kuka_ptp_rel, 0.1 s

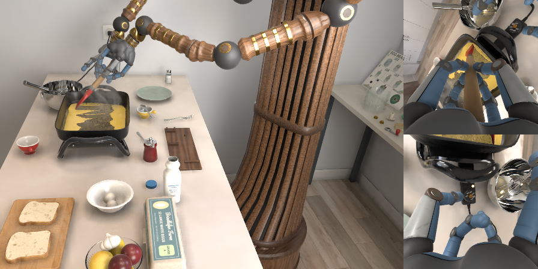R joints 87 101 -133 98 109 -19 72, 577 -684 138, 46 10 -88, 20 -98 0, 55, tips 0 -37 179, 141 0 160, 0 38 178, 26 0 113. L joints -33 62 -57 59 20 -72 132, 663 -507 237, 53 -34 -78, -61 -79 -7, 20, tips 0 20 178, 20 1 179, 0 -19 178, -19 0 178. Torso joints 546. Base. Camera 1450 920 844, -62 -61 -49, -73 68 8

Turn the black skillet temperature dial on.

R: PTP_REL {A1 0.00, A2 -0.10, A3 0.06, A4 -0.13, A5 0.06, A6 -0.11, A7 -0.12}
R: GRIP(55.1)
L: PTP_REL {A1 0.18, A2 -0.19, A3 -0.03, A4 0.61, A5 -0.12, A6 -0.37, A7 0.11}
L: GRIP(5.3)
L: SET_ring({ring_x -0.9, ring_y -0.1, ring_z 0.9})
